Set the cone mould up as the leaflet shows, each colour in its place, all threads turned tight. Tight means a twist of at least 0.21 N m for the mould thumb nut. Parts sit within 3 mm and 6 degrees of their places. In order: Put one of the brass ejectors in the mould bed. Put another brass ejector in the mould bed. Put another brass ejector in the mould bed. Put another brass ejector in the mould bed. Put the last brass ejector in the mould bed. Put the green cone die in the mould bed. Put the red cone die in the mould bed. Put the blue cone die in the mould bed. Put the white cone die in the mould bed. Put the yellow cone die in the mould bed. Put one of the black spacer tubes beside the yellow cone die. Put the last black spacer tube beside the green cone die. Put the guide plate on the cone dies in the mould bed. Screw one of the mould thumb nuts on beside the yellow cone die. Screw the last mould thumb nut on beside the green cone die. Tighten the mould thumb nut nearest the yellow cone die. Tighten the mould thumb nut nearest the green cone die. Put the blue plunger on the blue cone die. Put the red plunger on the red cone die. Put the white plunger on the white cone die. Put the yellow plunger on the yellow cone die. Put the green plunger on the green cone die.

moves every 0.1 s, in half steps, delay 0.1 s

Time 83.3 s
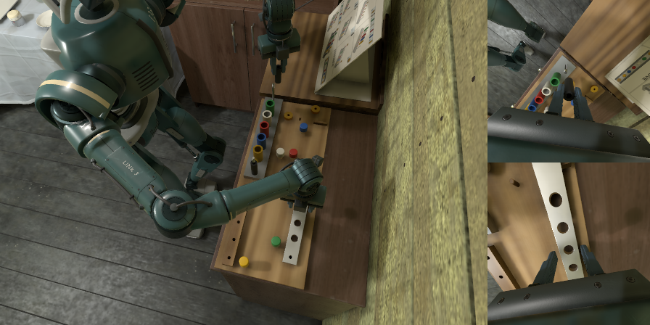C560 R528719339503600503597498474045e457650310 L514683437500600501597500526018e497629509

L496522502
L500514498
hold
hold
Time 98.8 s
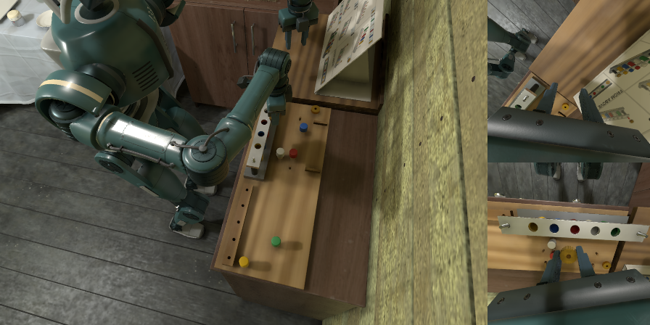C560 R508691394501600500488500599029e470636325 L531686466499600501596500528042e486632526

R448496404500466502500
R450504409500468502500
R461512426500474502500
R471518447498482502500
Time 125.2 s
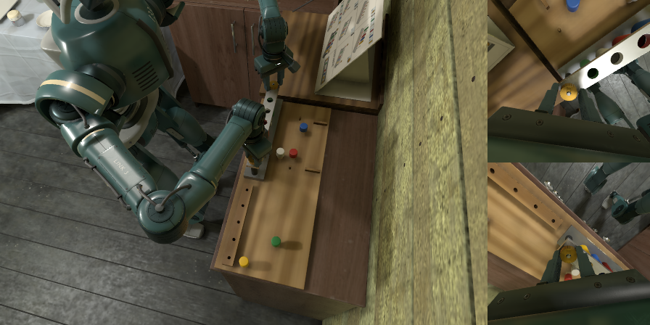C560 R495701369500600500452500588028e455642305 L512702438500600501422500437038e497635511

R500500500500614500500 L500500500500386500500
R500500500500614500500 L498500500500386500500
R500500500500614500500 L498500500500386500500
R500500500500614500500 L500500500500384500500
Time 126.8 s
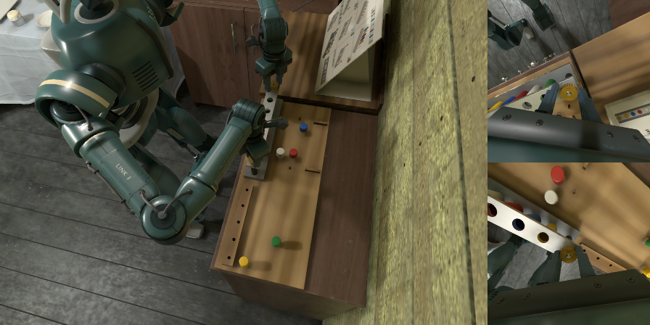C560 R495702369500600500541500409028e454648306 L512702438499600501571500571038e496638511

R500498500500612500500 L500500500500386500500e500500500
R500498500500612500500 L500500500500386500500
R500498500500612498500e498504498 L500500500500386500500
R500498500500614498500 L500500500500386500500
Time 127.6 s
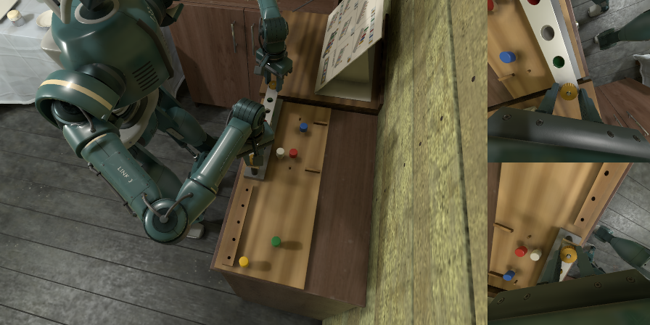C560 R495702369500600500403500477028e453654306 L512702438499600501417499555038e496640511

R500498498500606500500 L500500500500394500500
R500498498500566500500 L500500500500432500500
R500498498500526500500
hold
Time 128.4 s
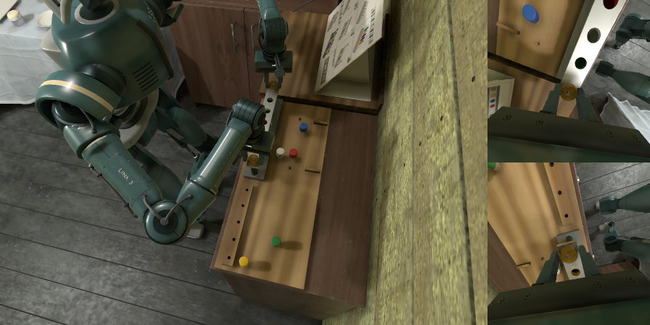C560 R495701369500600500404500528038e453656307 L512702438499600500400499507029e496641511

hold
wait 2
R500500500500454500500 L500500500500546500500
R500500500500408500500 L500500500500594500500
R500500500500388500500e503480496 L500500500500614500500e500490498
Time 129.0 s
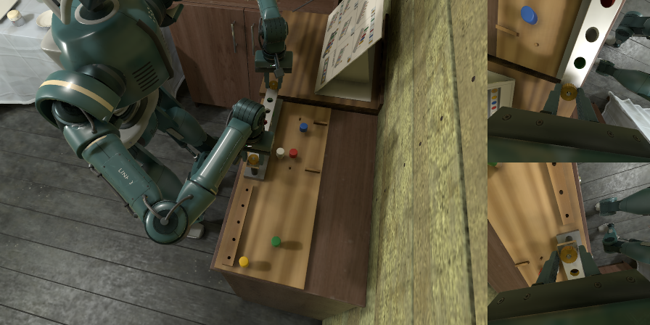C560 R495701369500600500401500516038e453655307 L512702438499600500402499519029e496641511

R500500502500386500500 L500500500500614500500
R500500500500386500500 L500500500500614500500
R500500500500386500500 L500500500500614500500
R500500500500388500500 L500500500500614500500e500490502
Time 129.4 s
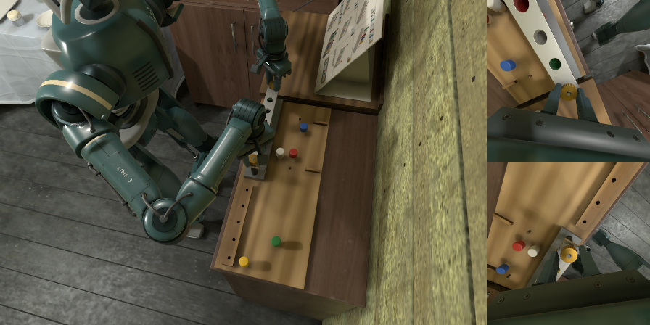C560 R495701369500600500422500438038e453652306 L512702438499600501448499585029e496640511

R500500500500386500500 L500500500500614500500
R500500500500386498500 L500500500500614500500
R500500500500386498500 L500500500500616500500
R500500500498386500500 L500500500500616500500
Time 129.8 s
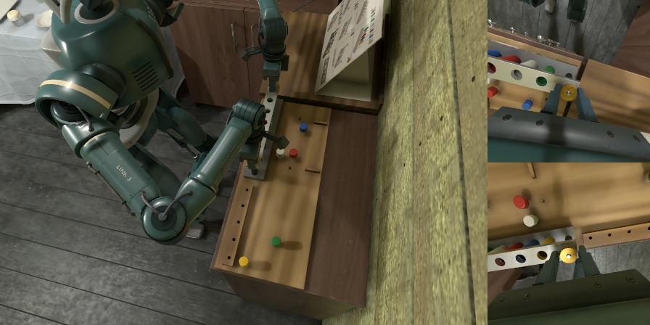C560 R495701369500600500503500400038e454649306 L512702438499600501538500593029e496639511

R500500500498386500500 L500500500500614500500
R500500500500386500500 L500500500500614500500e502488498
R500498500500386500500e499482494 L500500500500614500500
R500500500500386500500 L500498500500614500500
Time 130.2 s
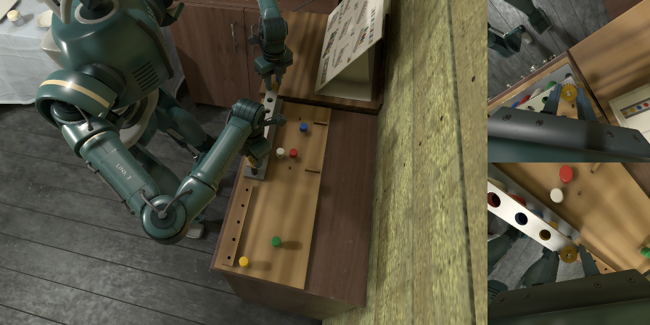C560 R495701369500600500576500435038e454647305 L512702438499600500594500534029e496637511

R500500500500386500500 L500498500500614500500
R500500498500388500500 L500498500500614500500
R500500498498386500500 L500498500500616500500
R500500500498388500500 L500498500500614500500
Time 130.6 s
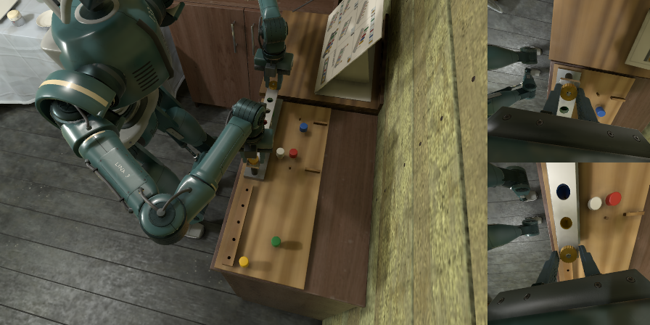C560 R495701369500600500599499512038e454645305 L512702438499600500588501453029e496637511

R500500502500386500500 L500498500500614500500
R500500500500388500500 L500498500500612500500e501494496
R500500500500388500500 L500498500500614500500
R500500500500386500500 L498498500500614500500
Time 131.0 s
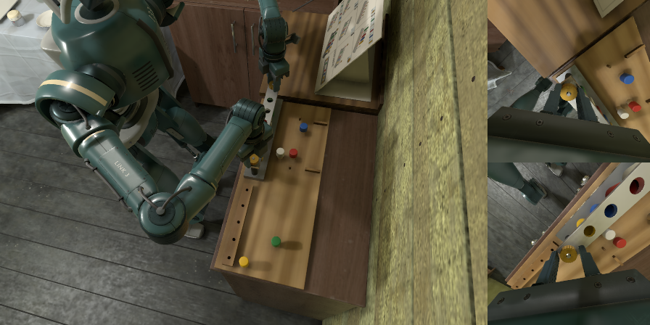C560 R495701369500600500566499575038e454643305 L512702438499600500535500406029e496636511

R500500500498388500500 L498498500500614500500
R500498500498386500500 L498498500500614500500e502488498
R498498500500386500500 L498498500500616500500
R500500500500388500500 L500498500500614500500
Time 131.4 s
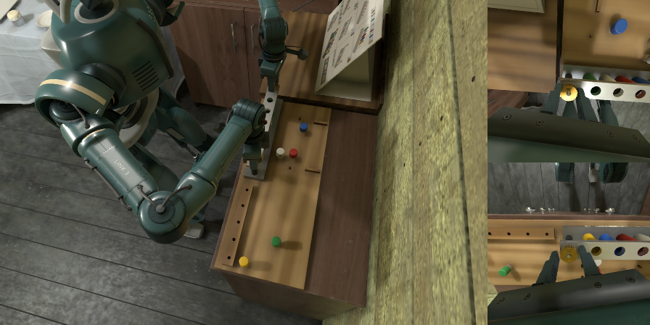C560 R495701369500600500489500599038e455642305 L512702438499600500453500412029e497635511

R500500500500394500500e502490502 L500498500500606500500
R500500502500432500500 L500498500500568500500
R500500500500476500500
L500498500500504500500
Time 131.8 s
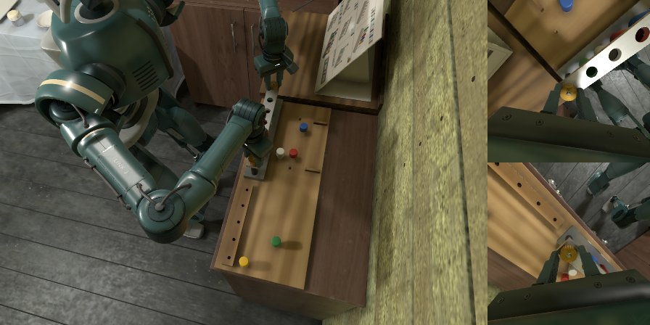C560 R495701369500600501427500568038e455641305 L512702438499600500407499464029e497634510

R500500500500500500462 L500498500500500500510
L500498500500500500509
hold
R500500498
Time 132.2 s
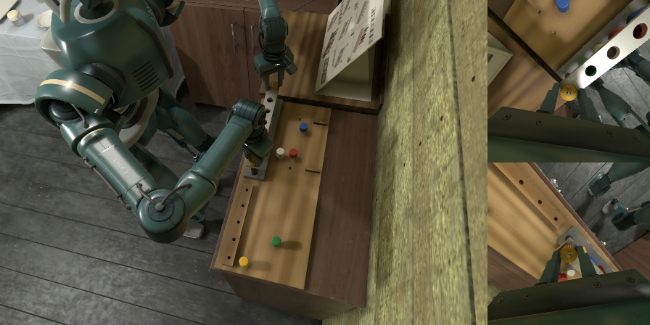C560 R495701369500600501426500568029e455641305 L512702438499600500407500464038e497634510

hold
hold
R500500498500536500500 L498500500502454500500
R500500498500574500500 L498500500500408500500
R500500498500590500500 L500500500500386500500
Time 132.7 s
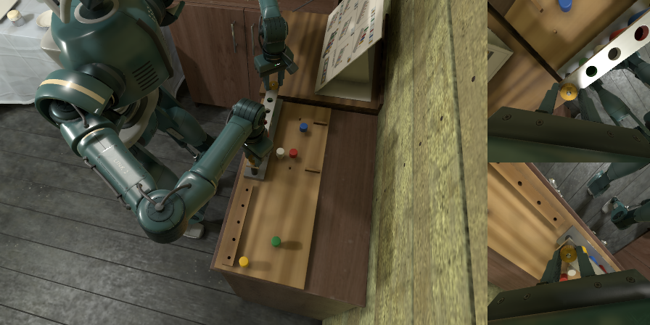C560 R495701369500600501439500579029e455641305 L512702438499600501417500445038e497635510

R500500500500590500500 L502500500500386500500
R500500500500590500500 L500500500500384500500e500500500
R500500500500588500500 L500500500500386500500
R500500500500590500500e500502500 L500500500500386500500
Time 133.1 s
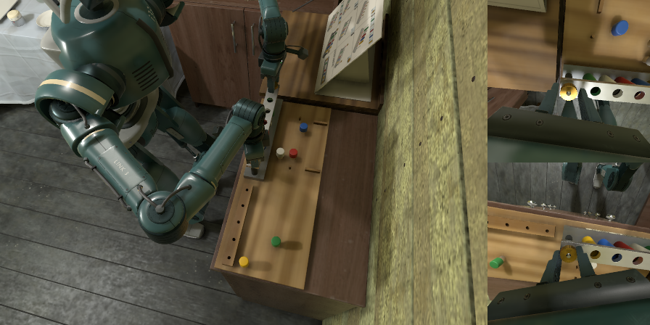C560 R495701369501600500492500600029e455642305 L512702438499600501475500403038e497636511

R500500500500590500500 L500500500500386500500
R500500500500590500500 L500500500500386500500
R500500500500590500500 L500500500500386500500
R500500500502588500500 L500500500500386500500e500500500
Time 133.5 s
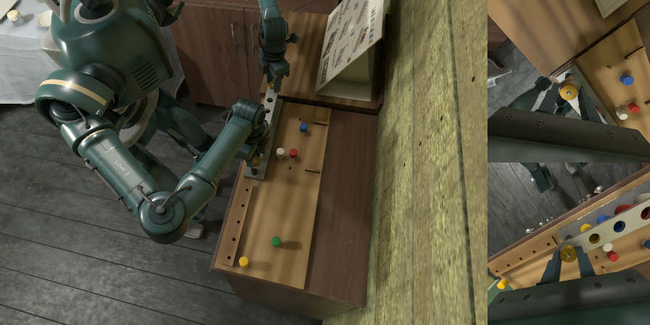C560 R495701369500600500561500579029e455644305 L512702438499600501563501422038e496637511

R500500500502590500500 L500500500500384500500
R500500500502590500500 L500500500500386500500
R500500500500590500500e500500500 L500500500500388500500
R500500500500588500500 L500500500500388500500
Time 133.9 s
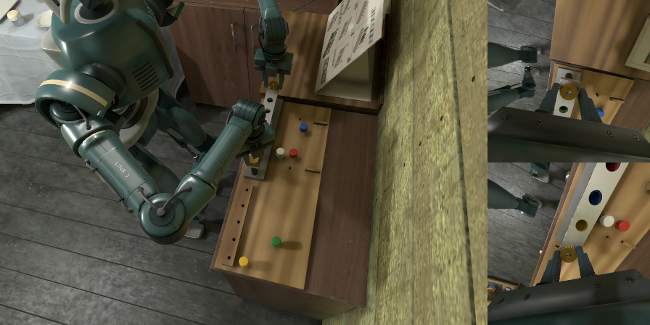C560 R495701369500600500595500533029e454645305 L512702438499600500599501485038e496637511

R500500500500590500500 L500500500500384500500e500500500
R500500500502590500500 L500500500500386500500
R500500500500590500500 L500500500502386500500
R500500500500590500500 L498500500502388500500
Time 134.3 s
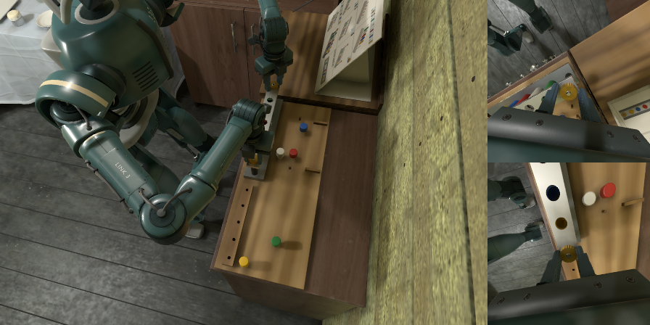C560 R495702369500600500595500468029e454646305 L512702438499600500577501563038e496638511

R500500502500592500500 L500500500500386498500
R500500500500592498500 L500500500500386498500e500498500
R500500500500590500500 L500500500500386500500
R500500500500590500500 L500500500500386500500
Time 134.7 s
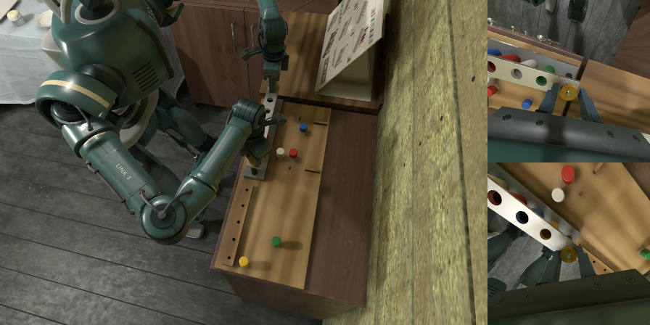C560 R495701369500600500549500413029e454649305 L512702438500600501495499600038e496639511

R500500500500588500500e500498500 L500500500500386500500
R500500500500570500500 L500500500500386500500
R500500500500548500500 L500500500500386500500
R500500500500532500500 L500500500500386500500
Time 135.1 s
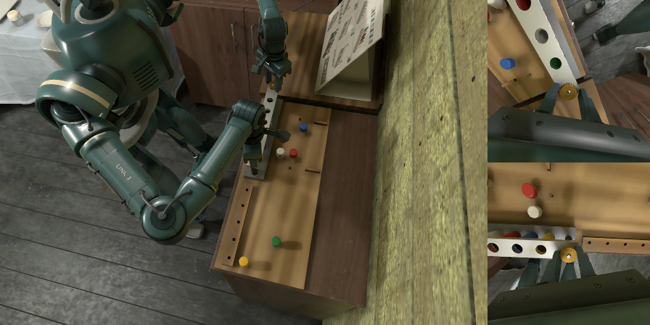C560 R495701369500600500497500400029e454649306 L512702438499600501423499564038e496640511

R500500500500524500500 L500500500500394500500
L500500500500432500500
L500500500500474500500
hold
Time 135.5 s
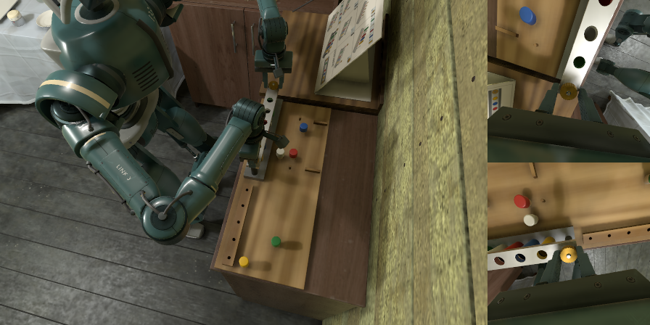C560 R495701369500600500483500401029e454649306 L512702438499600501400499507038e496642511

L500500500500500500462
hold
hold
hold
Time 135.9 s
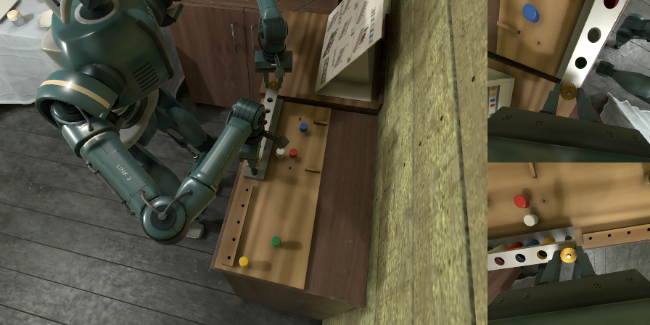C560 R495701369500600500483500401029e454649306 L512702438500600501400499507030e496642511

hold
hold
R500500500500516500500 L500500500500544500500e502490498
R500500500500528500500 L500500500500588500500
R500500500500524500500 L500500500500608500500
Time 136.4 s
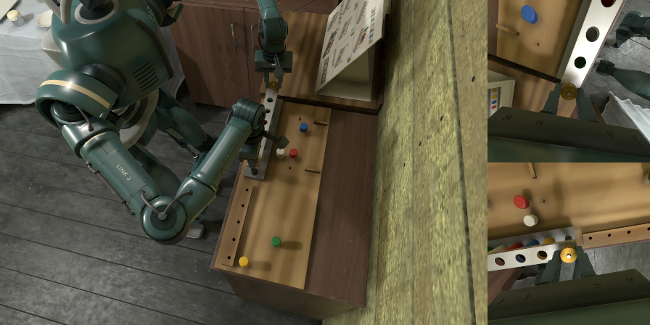C560 R495701369500600500480500402029e454649306 L512702438500600501402499518029e496641511

L500500500500608500500
L500500500500610500500
L498500500500608500500
L498500500500608500500e502488498
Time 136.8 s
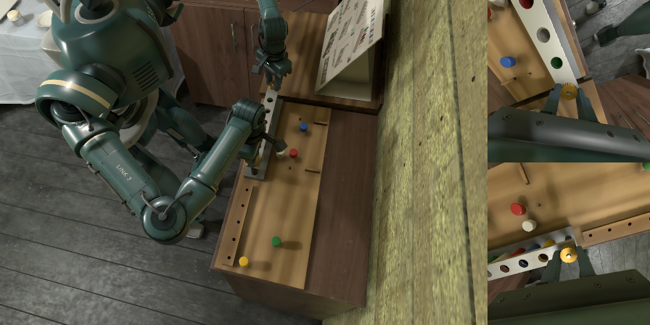C560 R495701369500600500470500405029e454649306 L512702438500600500452499588029e496640511

L498500500500608500500
L498500500500608500500
L498500500500608500500
L498500500500610500500
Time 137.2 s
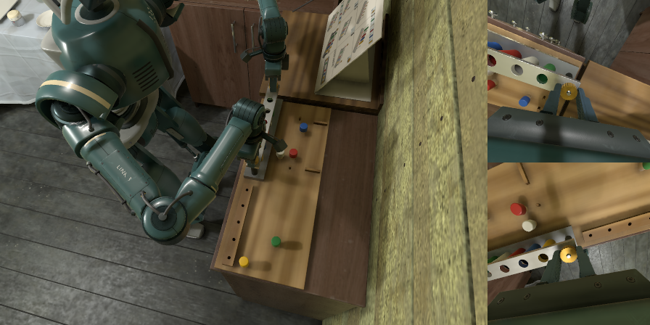C560 R495701369500600500470500405029e454650306 L512702438500600500518500598029e496639511

L498500500502608500500
L498500500502608500500
L498500500500608500500e501492496
L500500500500608502500
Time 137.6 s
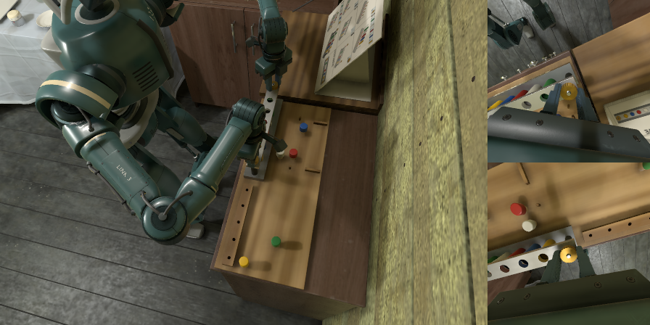C560 R495701369500600500470500405029e454650306 L512702438500600500583500555029e496638511

L500500500500608502500
L500498500500608500500
L500498500500606500500
L500498500500608500500e500490502
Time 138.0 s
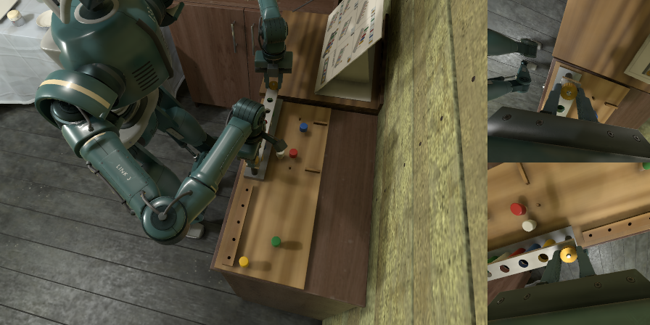C560 R495701369500600500470500405029e454649306 L512702438499600501598501480029e496637511

L500498500500608500500
L500498500500608500500
L500498500500608500500
L500500500500608500500
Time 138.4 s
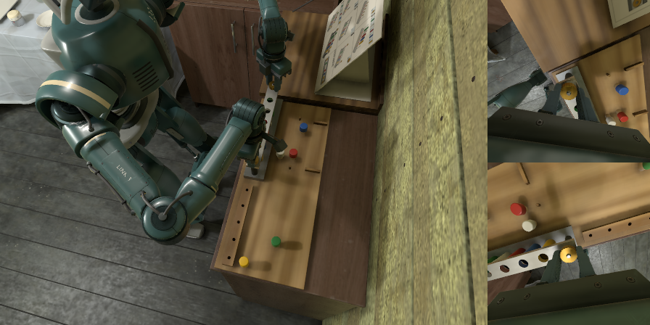C560 R495701369500600500470500405029e454650306 L512702438499600500546501411029e496636511

L500500500500608500500e501494496
L500500500500610500500
L500500500500612500500
L500500500500610500500
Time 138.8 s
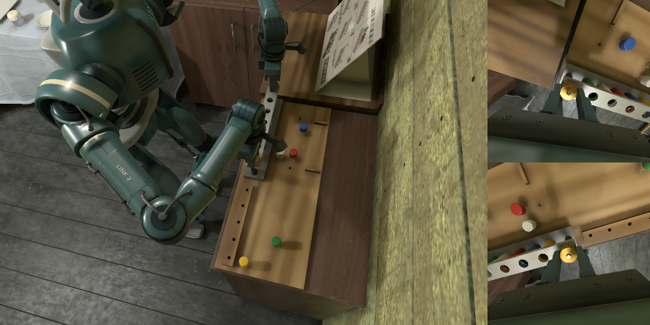C560 R495701369500600500470500405029e454649306 L512702438499600500480500402029e497635511

L500500500500604500500
L500500500500580500500
L500500500500554500500e502490498
L500500500500534500500
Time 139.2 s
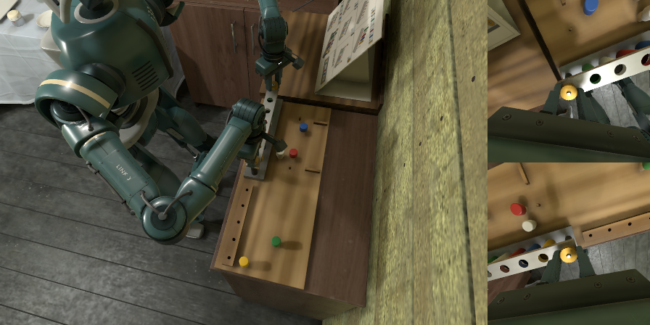C560 R495701369500600500470500405029e454649306 L512702438499600500421500439030e496636511

L500500500500520500500
L500500500500510500500
L500500500500504500500
hold
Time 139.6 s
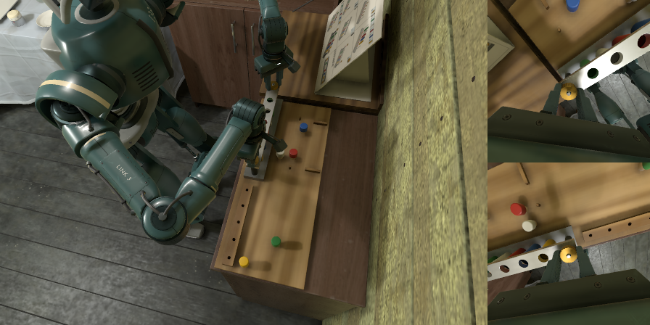C560 R495701369500600500470500405029e454649306 L512702438499600500411500454029e497634511

hold
R500500500500514500500 L500500500500500500510
R500500500500528500500 L500500500500500500509
R500500500500522500500
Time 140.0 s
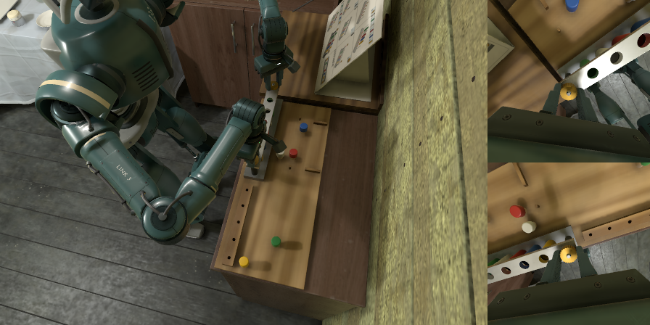C560 R495701369500600500460500408029e454650306 L512702438499600500411500454038e497634511

hold
hold
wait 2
R500500500500516500500 L500500500500454500500
R500500500500528500500 L500500500500408500500
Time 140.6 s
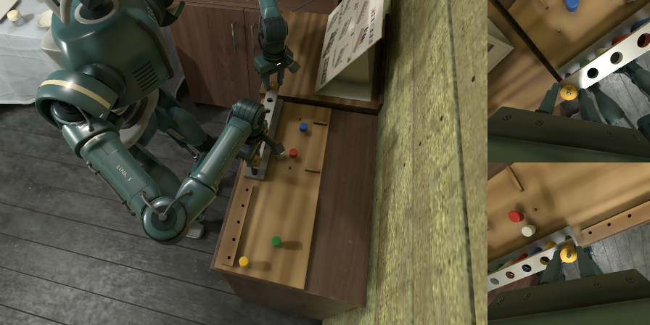C560 R495701369500600500457500410028e454650306 L512702438499600500413500451038e497634511

R500500500500524500500 L500500500500388500500
L500500500500388500500
L500500500500386500500
L500500500500386500500e500500500
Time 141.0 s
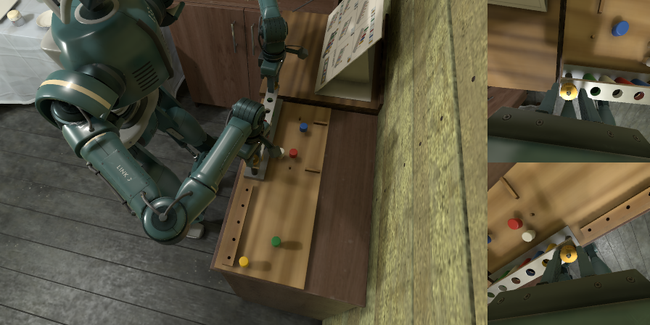C560 R495701369500600500446500416029e454650306 L512702438499600500485500401038e497636511

L500500500500384500500
L500500500500394500500
L500500500500432500500
L500500500
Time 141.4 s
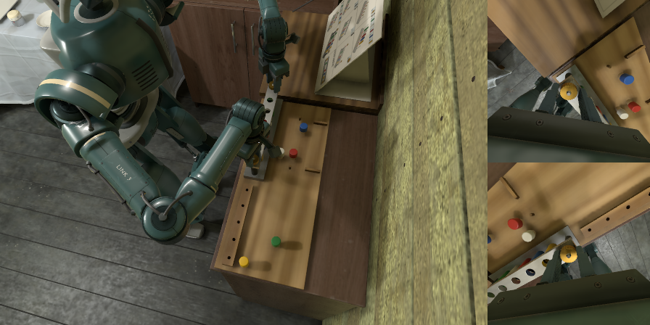C560 R495701369500600500446500416029e454650306 L512702438499600501551501414038e497636511

hold
L500500500500500500462
hold
hold
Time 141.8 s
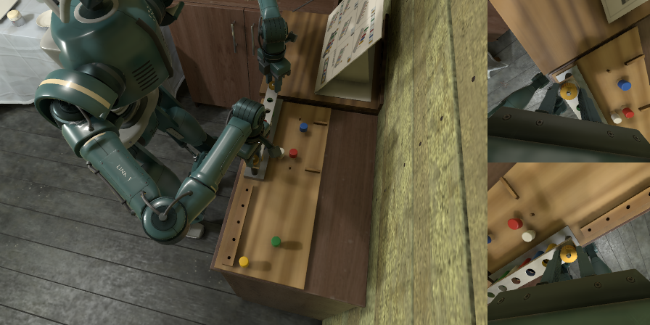C560 R495701369500600500446500416029e454650306 L512702438500600501555501417034e496637511

hold
hold
hold
R500500500500502500510 L500500500500538500500
R500500500500502500509 L500500500500574500500
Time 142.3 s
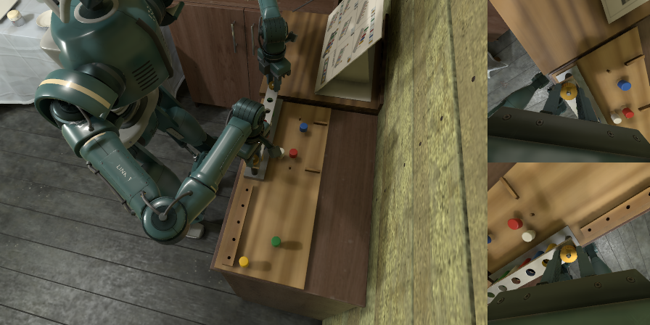C560 R495701369500600500446500416033e454650306 L512702438500600501546501411029e496637511

L500500500500588500500e500492502
L500500500500588500500
L498500500500590500500
L500500500500590500500
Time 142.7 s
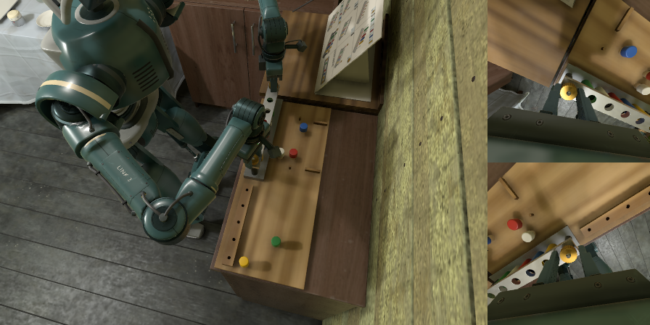C560 R495701369500600500445500416038e454651306 L512702438500600500484500401029e496636511

L500500500500588500500
L500500500500588500500
L500500500500570500500e502490498
L500500500500550500500
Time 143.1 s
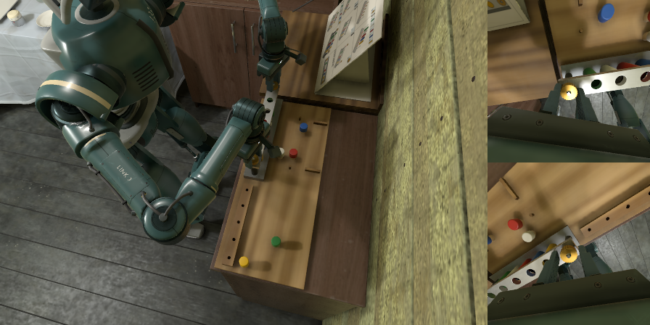C560 R495701369500600500445500416038e454651306 L512702438499600500432500427029e497635511

L500500500500532500500
L500500500500522500500
hold
hold
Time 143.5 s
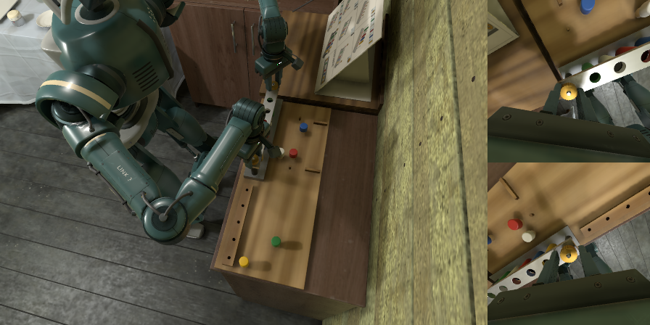C560 R495701369500600500445500416038e454651306 L512702438500600500421500439029e497634511

L500500500500502500500
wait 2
R500478498 L500500500500516500500
R500458496 L500500500500528500500
R497456478500504500500 L500500500500522500500
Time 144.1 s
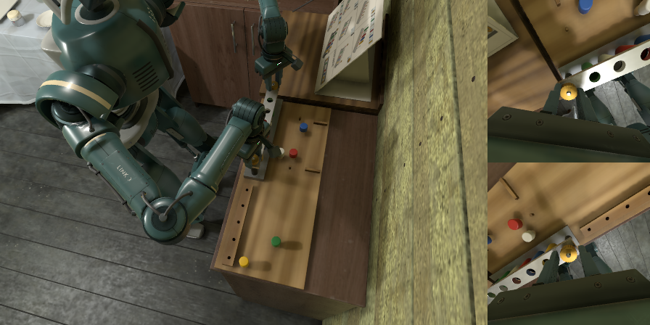C560 R495700369500600500445500416038e454650306 L512702438500600500418500442029e497635511

R494468454500508500500
R493482426500514500500
R490494406500518500500
R487508397500520502500
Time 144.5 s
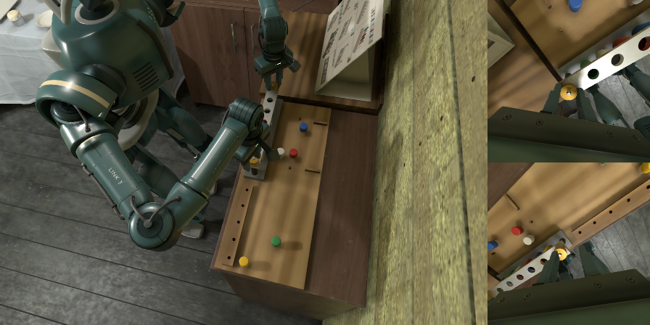C560 R494693357501600500439500421038e445646298 L512702438499600500413500450029e497635511

R486516389500520500500
R488522391500520500500
R488526391500520500500
R488530389500520500500
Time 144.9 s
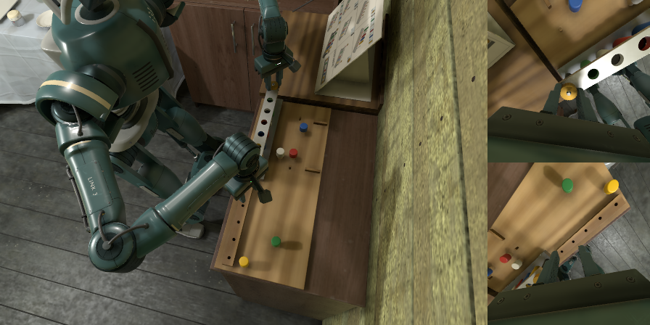C560 R491695337500600500429500429038e432645291 L512702438499600500413500450029e497635511

R486534391500520500500
R489538395498520500500
R490542401498520500500e461494491
R492544420500516500500e471492494
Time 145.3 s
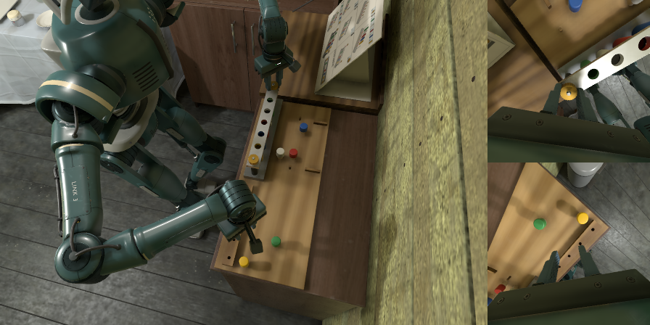C560 R489703314500600500420500441038e419645286 L512702438499600500413500450029e497635511

R493542440500510500500e479500497
R496534470500504500500
R499528490
R500516500
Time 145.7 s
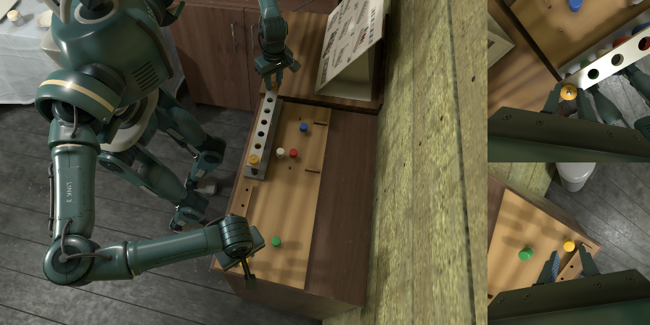C560 R488712301500600501415500448038e415645286 L512702438499600500413500450029e497634511

hold
hold
R500500500
hold
L500500500502508500500
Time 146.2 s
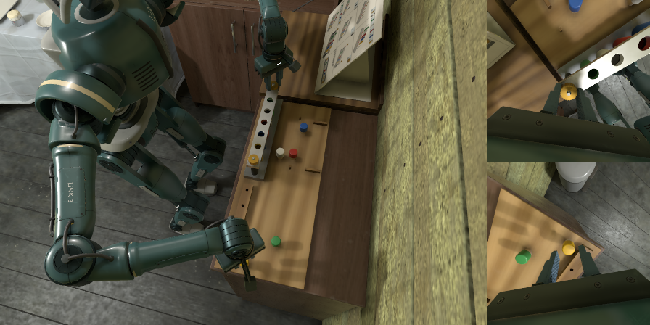C560 R488713301500600501415500447038e415645286 L512702438499600500413500450029e497634511

L500500500502524500500
L500500500500526500500
L500500500500514500500
L500500500500504500500
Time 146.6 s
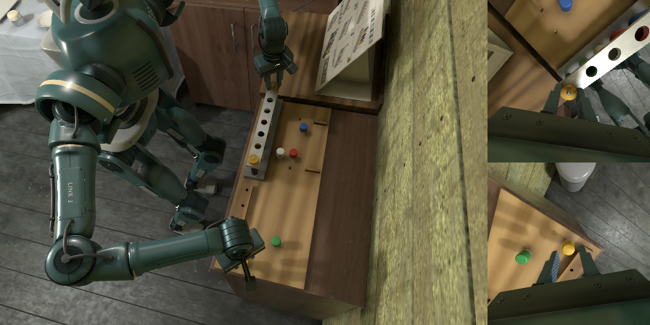C560 R488713301500600501415500448038e415645286 L512702438499600501408500462028e497634510

hold
hold
L500500500500502500510
hold
hold
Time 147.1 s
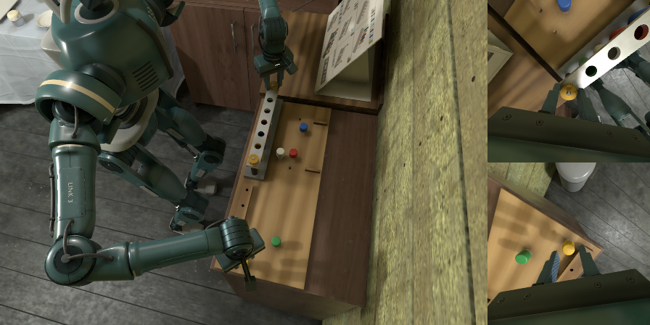C560 R488713301500600501415500447038e415645286 L512702438499600501407500463038e497634510

hold
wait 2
L500478500
L502458498500498500500
L510458485500492500500
